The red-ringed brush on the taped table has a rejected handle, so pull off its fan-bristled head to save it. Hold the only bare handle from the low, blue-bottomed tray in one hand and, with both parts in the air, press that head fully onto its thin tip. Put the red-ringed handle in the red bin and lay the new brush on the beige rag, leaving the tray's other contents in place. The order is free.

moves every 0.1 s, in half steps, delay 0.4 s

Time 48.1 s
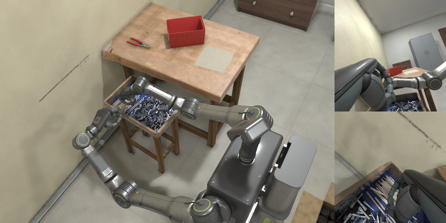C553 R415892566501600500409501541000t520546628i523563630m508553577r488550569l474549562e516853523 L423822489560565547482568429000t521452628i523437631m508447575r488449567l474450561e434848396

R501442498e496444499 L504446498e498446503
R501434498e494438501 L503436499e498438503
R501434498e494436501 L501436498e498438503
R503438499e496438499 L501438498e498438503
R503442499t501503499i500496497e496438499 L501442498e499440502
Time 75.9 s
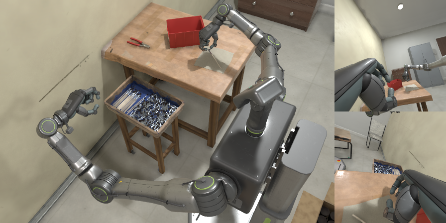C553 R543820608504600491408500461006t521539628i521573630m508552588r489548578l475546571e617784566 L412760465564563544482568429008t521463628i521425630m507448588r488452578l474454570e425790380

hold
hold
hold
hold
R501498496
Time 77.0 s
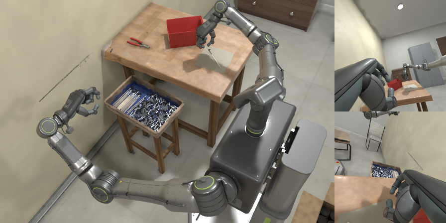C553 R540815607504600491408500461006t521539628i521573630m508552588r489548578l475546571e614783566 L412760465564563544482568429008t521463628i521425630m507448588r488452578l474454570e425790380

done
